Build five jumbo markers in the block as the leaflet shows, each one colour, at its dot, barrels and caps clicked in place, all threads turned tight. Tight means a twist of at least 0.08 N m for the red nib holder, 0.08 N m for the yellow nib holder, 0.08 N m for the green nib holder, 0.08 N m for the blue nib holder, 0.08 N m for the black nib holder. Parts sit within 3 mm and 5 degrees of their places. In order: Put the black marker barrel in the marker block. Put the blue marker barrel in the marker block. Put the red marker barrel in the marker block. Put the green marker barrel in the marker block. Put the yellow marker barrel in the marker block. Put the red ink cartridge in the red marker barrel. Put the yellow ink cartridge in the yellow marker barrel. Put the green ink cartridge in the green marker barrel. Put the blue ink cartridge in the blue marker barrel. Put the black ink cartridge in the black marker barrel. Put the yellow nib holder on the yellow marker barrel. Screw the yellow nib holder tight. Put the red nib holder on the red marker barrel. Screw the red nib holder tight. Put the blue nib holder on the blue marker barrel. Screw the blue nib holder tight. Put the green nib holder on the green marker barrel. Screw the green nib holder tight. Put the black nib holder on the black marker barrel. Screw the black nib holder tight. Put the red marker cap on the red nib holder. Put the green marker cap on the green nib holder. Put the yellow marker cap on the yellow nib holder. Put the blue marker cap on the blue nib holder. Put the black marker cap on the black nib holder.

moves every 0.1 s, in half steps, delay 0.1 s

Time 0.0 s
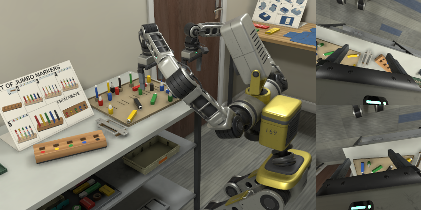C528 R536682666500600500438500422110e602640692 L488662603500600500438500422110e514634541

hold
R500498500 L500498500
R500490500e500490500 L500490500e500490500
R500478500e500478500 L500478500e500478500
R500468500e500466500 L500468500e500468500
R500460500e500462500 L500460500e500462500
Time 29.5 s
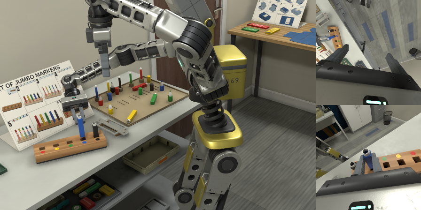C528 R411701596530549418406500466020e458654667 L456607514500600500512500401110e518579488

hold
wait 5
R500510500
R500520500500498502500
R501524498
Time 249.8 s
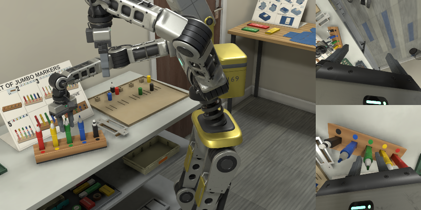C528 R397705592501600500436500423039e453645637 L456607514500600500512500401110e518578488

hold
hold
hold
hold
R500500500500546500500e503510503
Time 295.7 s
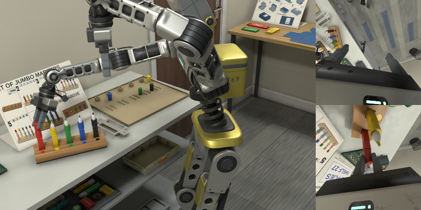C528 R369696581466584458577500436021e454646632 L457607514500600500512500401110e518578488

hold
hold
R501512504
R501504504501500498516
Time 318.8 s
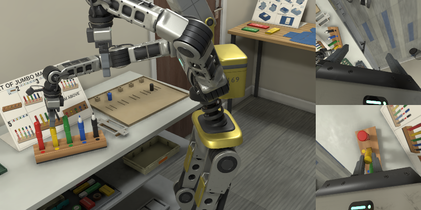C528 R383696587483598494465500594023e454641627 L456607514500600500512500401110e518578488

R500498500
hold
R500494502
R503474505
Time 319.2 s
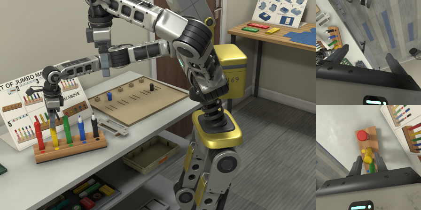C528 R383696587484599494465500594037e454641626 L456607514500600500512500401110e518578488

R511452514
R522454542500504498500
R532470573499510496503
R537484594499514496500
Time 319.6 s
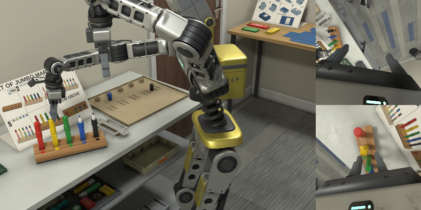C528 R386688593484599495467500595037e452639637 L456607514500600500512500401110e518578488

R541492603499518494500
R542498605498520492500
R540502606498520492500
R540506606499518494500
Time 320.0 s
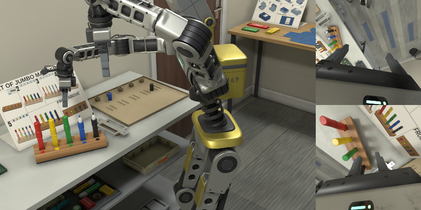C528 R394686614486599495480502598040e454641662 L456607514500600500512500401110e518578488

R540506606499518494500
R540508606499520494500
R540510606501520494500
R537510604501520494500
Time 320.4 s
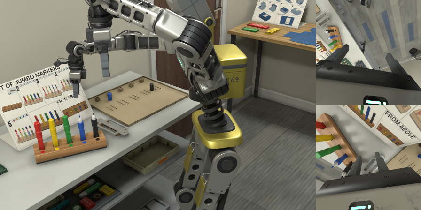C528 R403688637489599496494503600040e463642682 L456607514500600500512500401110e518578488

R537510604501518494500
R539512604501518494500
R539514604501520494500
R537516602501520494500
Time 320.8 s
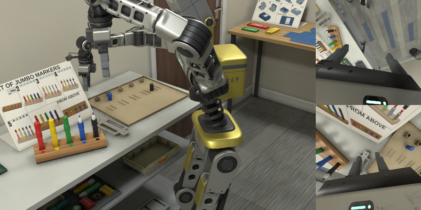C528 R411690659493600498508503600040e475643697 L456607514500600500512500401110e518578488

R537518602501520494500
R537522602501518496500
R539526602501518496500
R536530600501520496500
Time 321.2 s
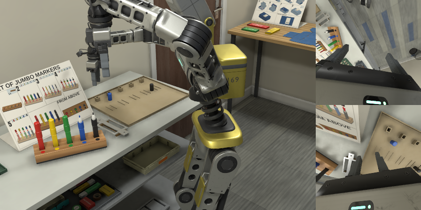C528 R419694681496600499523502597040e487642706 L456607514500600500512500401110e518578488

R536536598501520496500
R532546589501518496500
R529556579501514496500
R519556555501510498500
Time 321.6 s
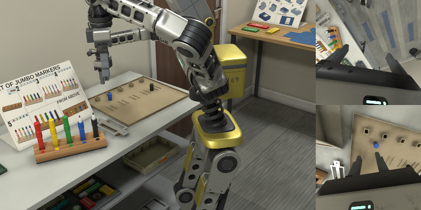C528 R426703701499600499536501593040e497641712 L456607514500600500512500401110e518578488

R511550528
R504532507
hold
hold
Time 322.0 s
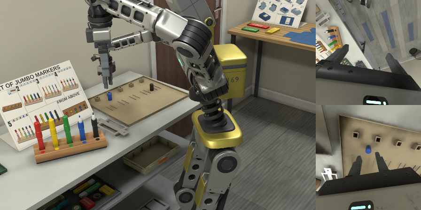C528 R428712707500600500539500592040e499642712 L456607514500600500512500401110e518578488

hold
R498500500
hold
R500514500
R500534500
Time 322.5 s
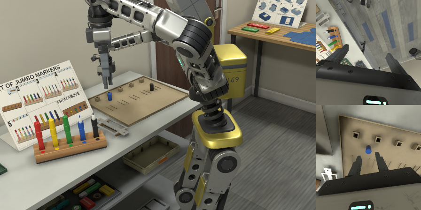C528 R428712707500600500539500592040e499642712 L456607514500600500512500401110e518578488

R500548500
R498550500500502500500
R500546500
R500540500
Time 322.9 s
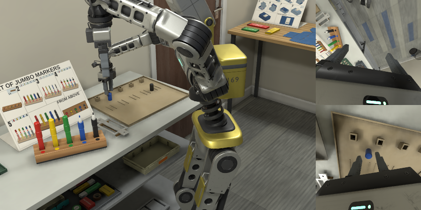C528 R428722707500600500540500592040e497645711 L456607514500600500512500401110e518578488

R500530500
R500522500
R500512500
hold
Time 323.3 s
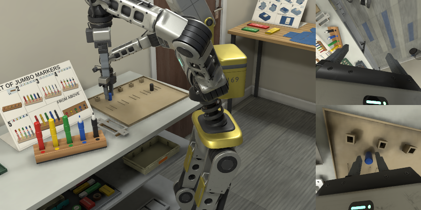C528 R428728707500600500540500592040e496647710 L456607514500600500512500401110e518578488

hold
R500500500500500500460
hold
hold
hold
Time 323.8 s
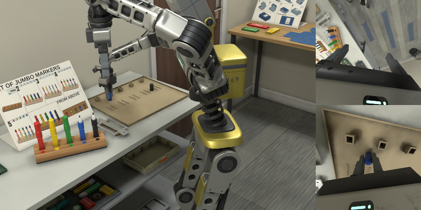C528 R428728707500600500540500592021e496647710 L456607514500600500512500401110e518578488

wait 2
R499474494
R498450484
R492438457
R489442427
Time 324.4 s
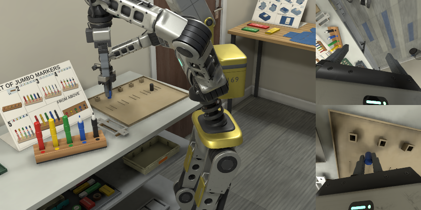C528 R428723706500600500540500592021e497646711 L456607514500600500512500401110e518578488

R484446409e477490491
R484452405
R483456403
R485458401500502500500
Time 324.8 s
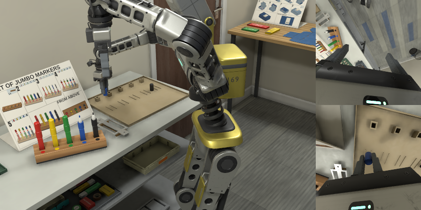C528 R425711688500600500540500592021e493644709 L456607514500600500512500401110e518578488

R485460401
R483460401
R483462401
R482464399
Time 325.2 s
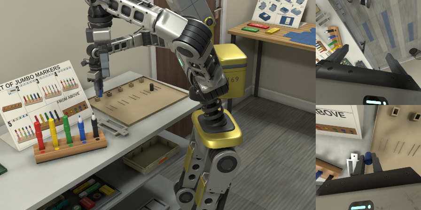C528 R422702667500600500540500591021e484645704 L456607514500600500512500401110e518578488

R484464399
R484464399
R482466399500502500500
R482466399e445488433
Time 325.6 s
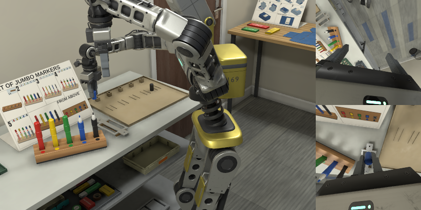C528 R418694645500600500540500591021e472646693 L456607514500600500512500401110e518578488

R484468399
R484468399
R484472397
R482474397498500500500
